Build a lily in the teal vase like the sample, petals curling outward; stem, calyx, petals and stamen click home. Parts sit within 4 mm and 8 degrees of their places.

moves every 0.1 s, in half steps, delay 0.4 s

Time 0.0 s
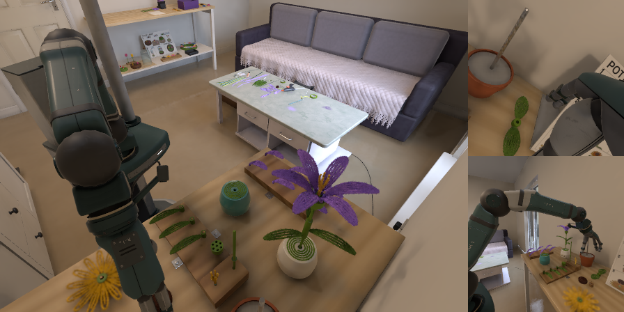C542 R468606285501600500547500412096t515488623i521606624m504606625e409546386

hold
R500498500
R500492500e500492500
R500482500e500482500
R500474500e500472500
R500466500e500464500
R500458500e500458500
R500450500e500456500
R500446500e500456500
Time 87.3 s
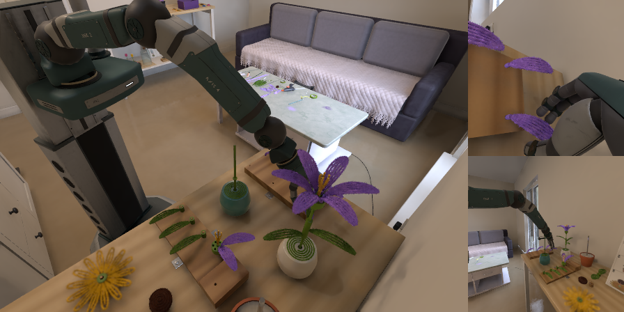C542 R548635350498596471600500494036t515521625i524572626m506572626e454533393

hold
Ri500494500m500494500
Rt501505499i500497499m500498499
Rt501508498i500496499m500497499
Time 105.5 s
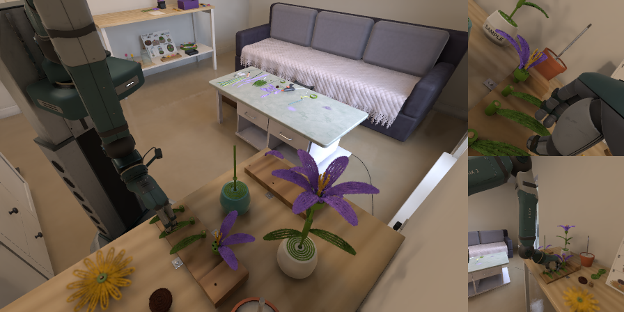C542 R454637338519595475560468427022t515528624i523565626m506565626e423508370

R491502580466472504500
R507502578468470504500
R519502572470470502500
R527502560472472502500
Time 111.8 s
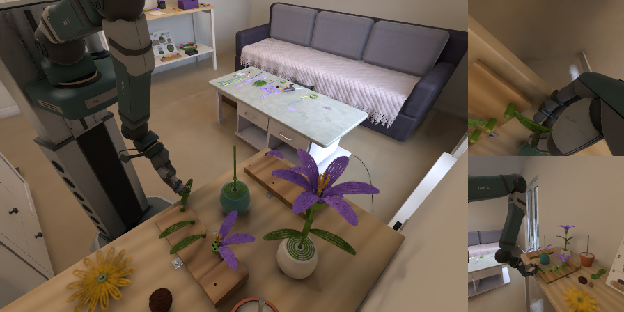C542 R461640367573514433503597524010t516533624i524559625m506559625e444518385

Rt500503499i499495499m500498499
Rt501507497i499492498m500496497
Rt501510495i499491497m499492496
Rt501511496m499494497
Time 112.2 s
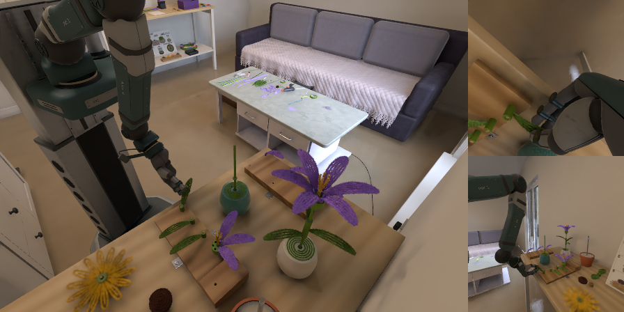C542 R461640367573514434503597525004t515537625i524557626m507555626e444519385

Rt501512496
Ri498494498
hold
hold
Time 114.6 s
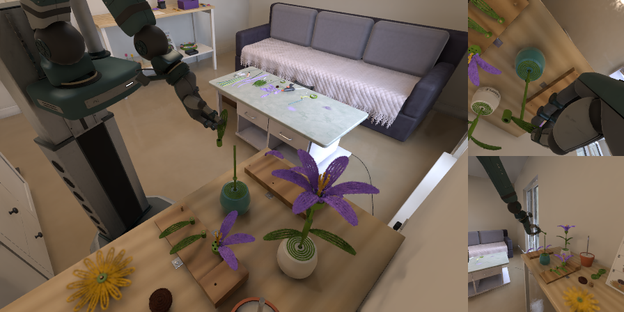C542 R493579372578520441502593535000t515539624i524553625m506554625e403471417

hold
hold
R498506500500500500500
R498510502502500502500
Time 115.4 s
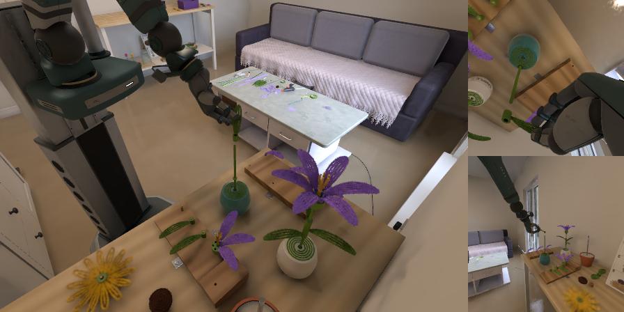C542 R499581374579521442501593536000t515539624i524553625m506554625e408473415

hold
R502502500
R504504500502500500500
R502506500t503510497i499493498m500496499
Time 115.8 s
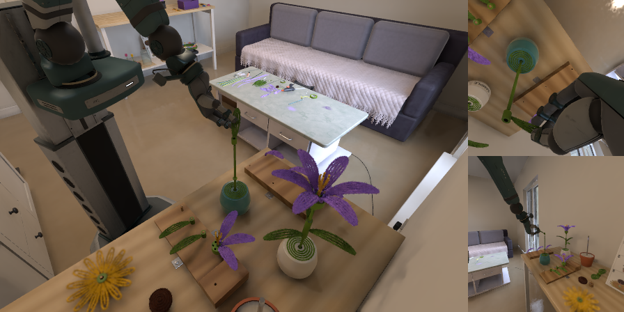C542 R498583374579523442500593537000t515539624i524553625m506554625e409473415

R500508500
R500512500500500500500
R500512500
R500512500
R498512498
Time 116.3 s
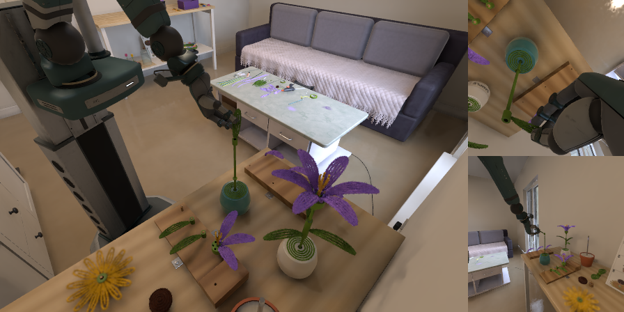C542 R499584374578523442500593537000t515539624i524553626m506554625e410474415

hold
R500504498
hold
Rm499494497
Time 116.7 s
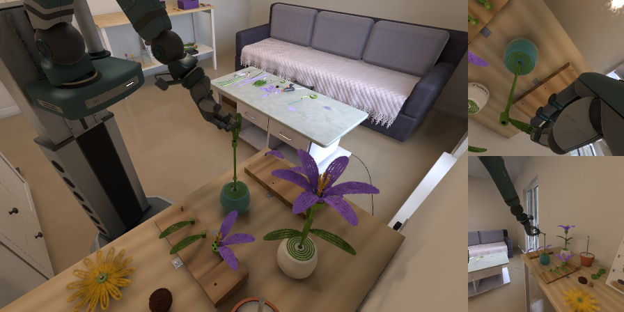C542 R499586374578523442500593537000t515539624i524552626m506554626e412475414

hold
R500492500
R500484502
R500476502
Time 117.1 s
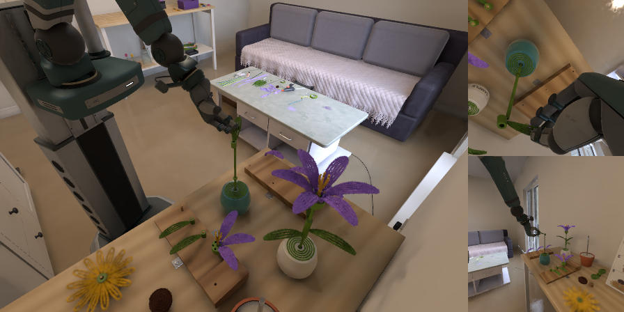C542 R498587374578523442500593537000t515539624i524552626m506554626e412475414

R500474500
R502478498498500498500
R502482496496498496500
R502488498
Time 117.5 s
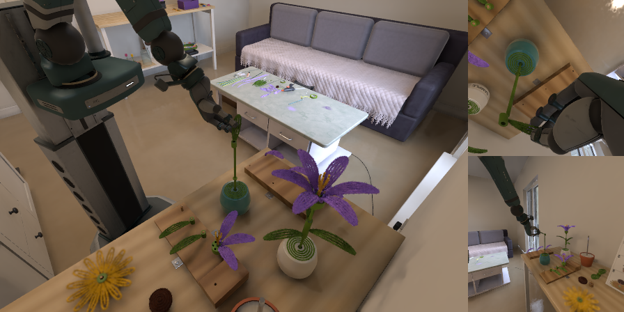C542 R498585374578523442500593537000t515539624i524552626m506554625e410474415

hold
hold
hold
R500500500504502502500
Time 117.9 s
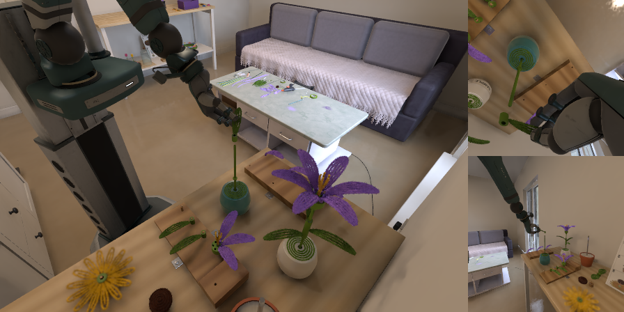C542 R499581373579521443502593536000t515539624i524552626m506554625e407473416

R502502500508506504500
R504502502512508508500
R506502502514508510500
R506502502514510510500
R504504502514510510500
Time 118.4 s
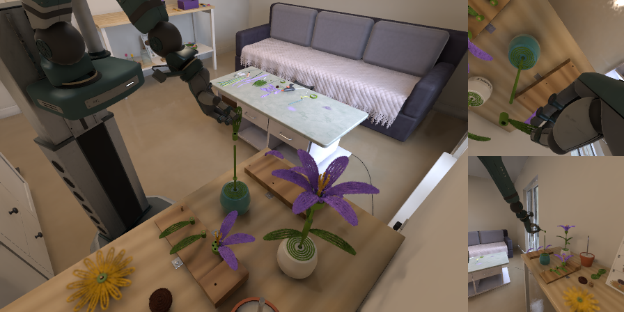C542 R499580374578522442501593537000t515539624i524552626m506554625e407473416

R504504502512508510500
R504502502508506508500
R502500500504504504500
R500500500i498493497m500495497
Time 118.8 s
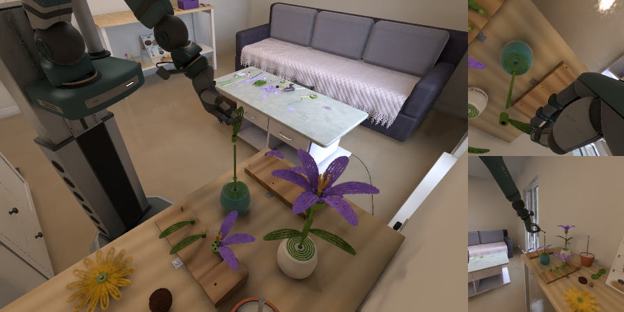C542 R500581374572533439498589546000t515539624i524552626m506554625e408473416

hold
hold
R502502500
R502504500
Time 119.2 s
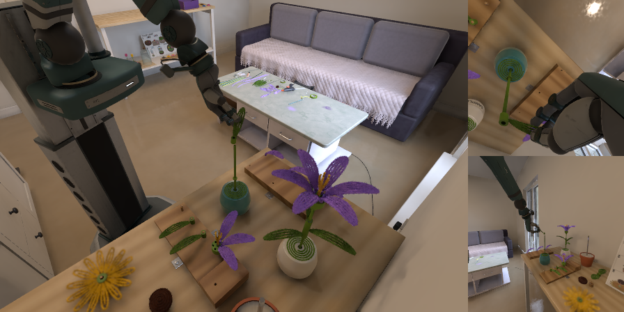C542 R500582374568539439496586550000t515539624i524552626m506554625e409474416

R502508500
R500510500
R500512500
R500512500
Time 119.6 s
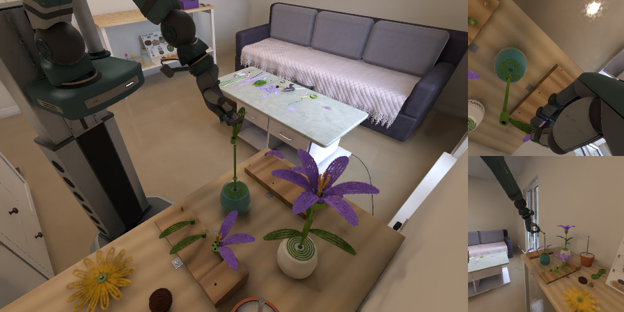C542 R500583374568539439496586550000t515538624i524552625m506554625e409474415

R500512498
R502512498
hold
hold
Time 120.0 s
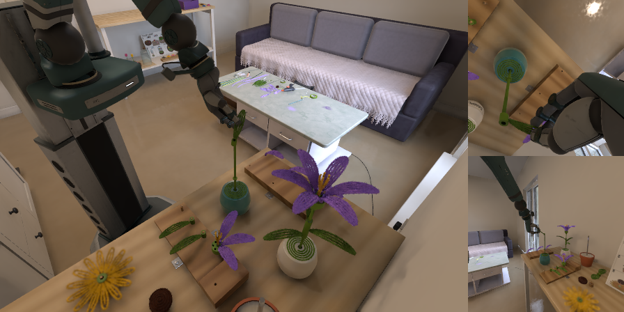C542 R500585374568539439496586550000t515538624i524552625m506554625e411475415

hold
R500492500
R500482500
R500476502
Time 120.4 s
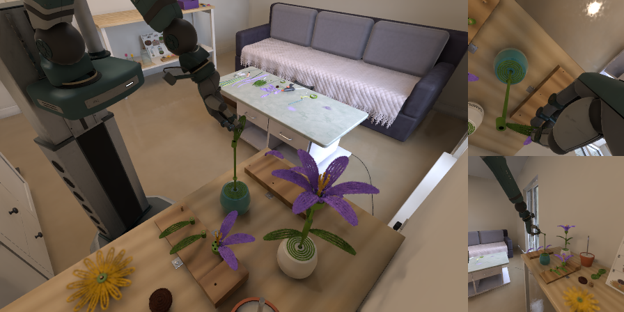C542 R501586374568539438496586550000t515539624i524551625m506555625e412475414

R500478502500500498500
R498486500496496496500
R496494498492492492500t504511496
R494498498488490490500
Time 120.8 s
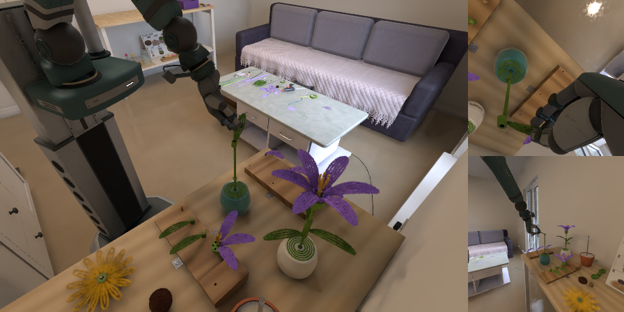C542 R501584374568539438496586550000t515538624i524551625m506554625e410474415

R494498498488490490500
R494498498488492492500
R494498498488492492500
R494498498490494492500
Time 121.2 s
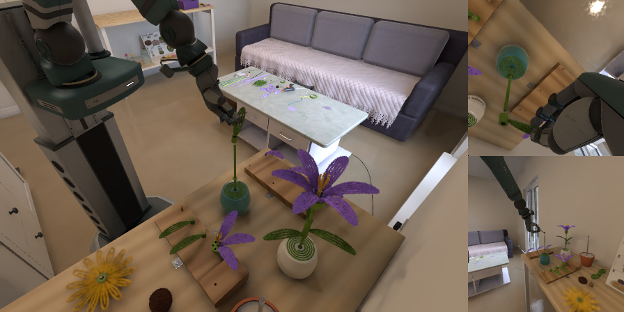C542 R500581374572534439497588547000t516539624i524552625m506554625e408473416

R494498498492494494500
R496500500494496496500
hold
R500500500
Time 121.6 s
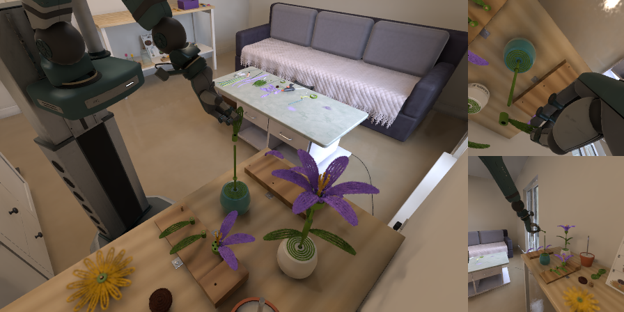C542 R499581373577524442500592539000t516539624i524552625m506554625e407473416

hold
hold
R502502500504504502500
R506504502510508502500
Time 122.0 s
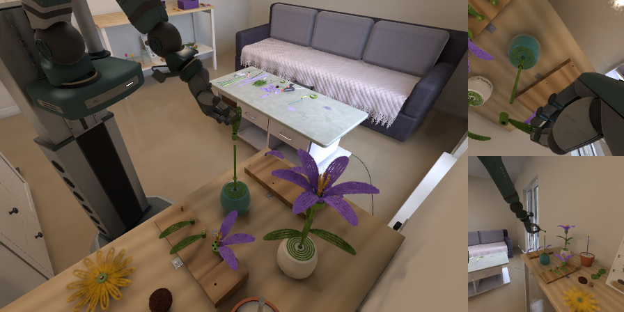C542 R499580373579520442502593536000t516539624i524552625m506554625e407473416

R508508502514510504500
R510508504514512504500
R508506504514512504500
R508504502512510504500
hold
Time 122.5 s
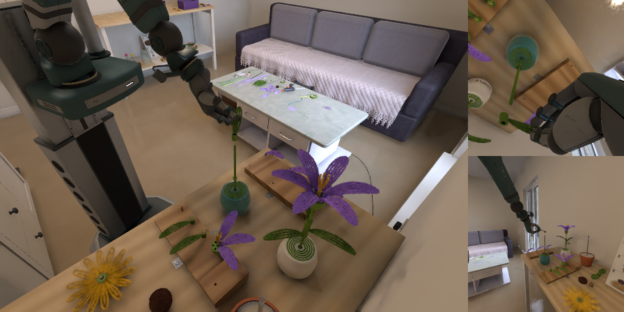C542 R499581374577524441502592540000t516539624i524552625m506554625e408473416

R502502500
hold
hold
R500502500
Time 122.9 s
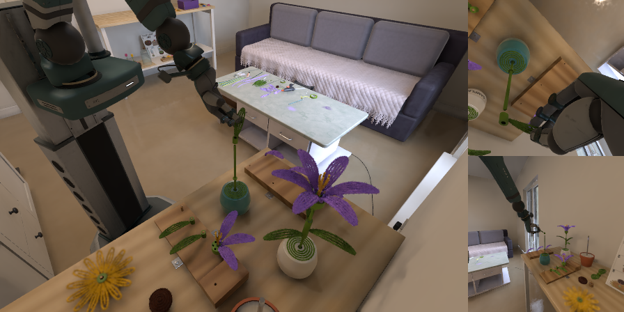C542 R501583374571532438503588548000t516539624i524552625m506554625e410474415

R500504498
R500506498
R500508500
R498510500
R498512500
